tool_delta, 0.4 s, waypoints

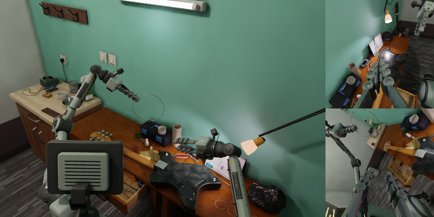R 92 655 778, -73 39 57, 43 90 -5, 30. L -121 575 1045, 81 57 -14, -9 -10 -99, 0. Camera 1788, 2 52 86, 100 -3 0

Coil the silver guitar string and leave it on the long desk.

R469526477469509481500 L418388473545464505499
